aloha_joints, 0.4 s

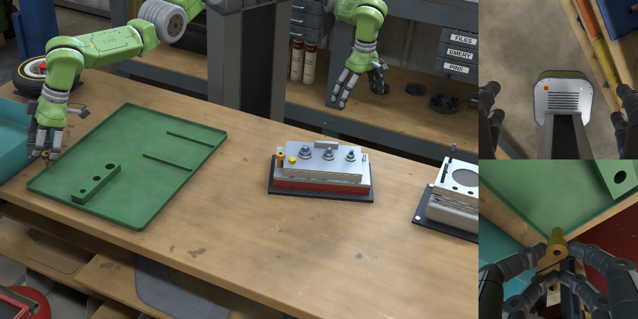R joints 71 46 14 40 142 96 86, 263 -853 106, -4 -37 -93, 99 -11 0, 19, tips 18 -18 146, 18 17 146, -18 5 146, -18 -5 146. L joints -26 -31 67 74 124 142 -119, 386 45 54, 0 0 -100, 0 -100 0, 126, tips 18 74 147, 18 -74 147, -18 -74 147, -18 74 147. Torso joints 727. Base. Camera 1514 -1118 984, -67 45 -60, 54 84 2
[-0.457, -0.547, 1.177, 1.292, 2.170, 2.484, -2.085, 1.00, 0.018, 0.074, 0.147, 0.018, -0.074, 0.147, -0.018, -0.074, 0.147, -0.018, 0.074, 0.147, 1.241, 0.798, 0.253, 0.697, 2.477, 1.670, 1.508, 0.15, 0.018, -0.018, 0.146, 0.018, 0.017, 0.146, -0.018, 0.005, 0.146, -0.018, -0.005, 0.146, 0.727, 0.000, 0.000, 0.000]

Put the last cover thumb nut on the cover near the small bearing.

[-0.457, -0.547, 1.176, 1.292, 2.171, 2.484, -2.085, 1.00, 0.018, 0.074, 0.147, 0.018, -0.074, 0.147, -0.018, -0.074, 0.147, -0.018, 0.074, 0.147, 1.158, 0.564, 0.522, 0.905, 2.286, 2.020, 1.368, 0.03, 0.018, -0.007, 0.141, 0.018, 0.000, 0.139, -0.018, -0.013, 0.137, -0.018, 0.013, 0.137, 0.727, 0.000, 0.000, 0.000]
